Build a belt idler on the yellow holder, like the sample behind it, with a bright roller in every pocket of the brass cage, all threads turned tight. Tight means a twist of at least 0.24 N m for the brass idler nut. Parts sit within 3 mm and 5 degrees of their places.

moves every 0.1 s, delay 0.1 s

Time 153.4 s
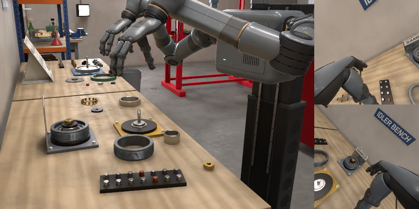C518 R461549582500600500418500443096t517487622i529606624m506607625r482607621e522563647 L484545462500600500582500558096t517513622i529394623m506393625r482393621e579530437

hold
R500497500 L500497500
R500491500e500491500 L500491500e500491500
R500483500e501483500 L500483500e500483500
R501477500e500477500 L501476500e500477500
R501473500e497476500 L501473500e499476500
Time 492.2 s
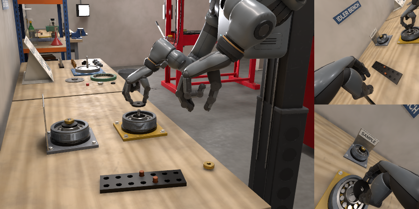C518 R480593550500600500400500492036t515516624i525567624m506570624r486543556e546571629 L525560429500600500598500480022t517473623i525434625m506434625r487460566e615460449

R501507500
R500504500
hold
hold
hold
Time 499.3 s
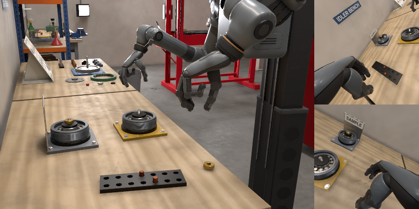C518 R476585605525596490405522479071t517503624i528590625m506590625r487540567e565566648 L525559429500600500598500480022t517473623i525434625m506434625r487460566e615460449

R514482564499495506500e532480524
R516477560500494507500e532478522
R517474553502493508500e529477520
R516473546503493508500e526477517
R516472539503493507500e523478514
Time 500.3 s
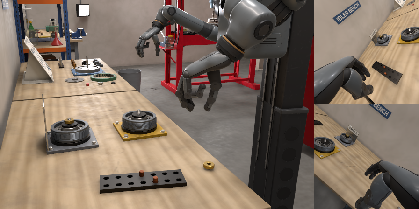C518 R491562654503600498410501456071t517503624i528590625m506590625r487540567e594545667 L525559429500600500598500480022t517473623i525434625m506434625r487460566e614460449

R503492505502498501500e504494503
R501497502501499500500
hold
hold
L502500507500508500500t500505500i501494500m500495500
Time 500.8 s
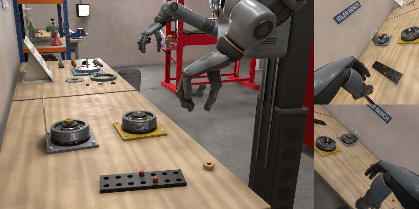C518 R492558657500600500412500453071t517503624i528590625m506590625r487540567e596542668 L525560429500600500598500480022t517473623i525434625m506434625r487460566e615460449

L505500513500516500500t500511500i501489500m500489500
L506501516500519500500t500513500i501487500m500487500
L506502515500519500500
L505503515500519500500
L505504515500519500500
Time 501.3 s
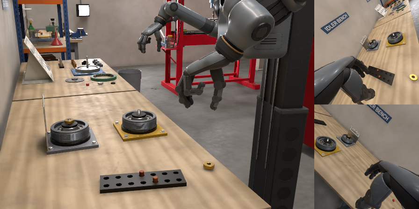C518 R492558657500600500412500453071t517503624i528590625m506590625r487540567e596542668 L527560435500600500590500456047t517485623i526421625m506421625r487460566e617465447

L506505516500520500500
L506505515501519500500
L505505515501519500500
L505506515500519500500
L505507514500519500500
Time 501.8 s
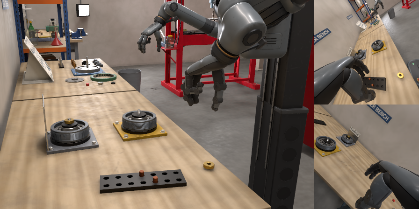C518 R492558657500600500412500453071t517503624i528590625m506590625r487540567e596542668 L530563443500600500568500427050t517486623i527420625m506420625r487460566e616469443

L505508514500519500500
L505508514500519500500
L505508513500519500500
L505509513500519500500
L505510513500519500500
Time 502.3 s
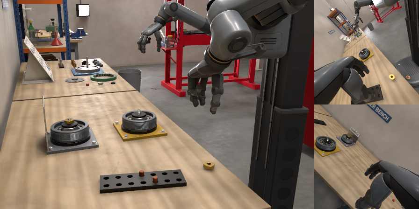C518 R492558657500600500412500453071t517503624i528590625m506590625r487540567e596542668 L532566450499600500542500409050t517486623i527420625m506420625r487460566e611472439

L505511512500519499500
L505511512500519499500
L504511512500519500500
L504511512500519500500
L504512511500519500500
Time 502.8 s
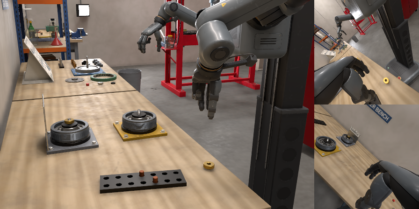C518 R492558657500600500412500453071t517503624i528590625m506590625r487540567e596542668 L535573458500600500503500400050t517486623i527420625m506420625r487460566e604475434

L504512510500518500500
L504513510500519500500
L504513509500519500500
L503513509500519500500
L503513509500519500500
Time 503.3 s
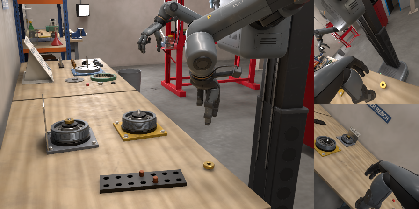C518 R492558657500600500412500453071t517503624i528590625m506590625r487540567e596542668 L537580463500600501468501405050t517486623i527420625m506420625r487460566e595480430

L503514509500519500500
L503515508499519500500
L503515507499519500500
L502515506500519501500
L502515506500519501500
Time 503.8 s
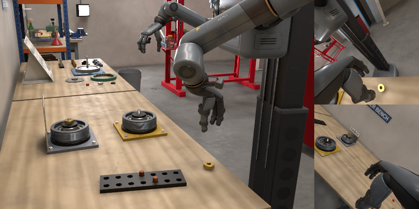C518 R492558657500600500412500453071t517503624i528590625m506590625r487540567e596542668 L539587467500600500437500423050t517486623i527420625m506420625r487460566e586487427

L502516506500519500500
L503516505500519500500
L502516504500519500500
L502515504500519500500
L501516503499519500500
